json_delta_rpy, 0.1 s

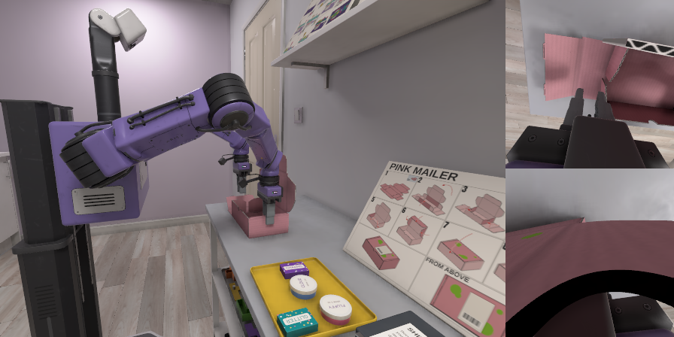R 514 -94 56, 0 0 -100, 1 -100 0, 9. L 497 176 96, 1 -5 -100, 1 -100 5, 22. Base. Camera 212 -817 362, 32 93 -16, 95 -32 0

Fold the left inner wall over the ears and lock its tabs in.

{"right": {"grip": 0.00}, "left": {"position": {"x": 1.8, "y": 21.2, "z": -4.9}, "rotation": {"roll": -0.8, "pitch": -0.1, "yaw": 0.0}, "grip": 0.10}}
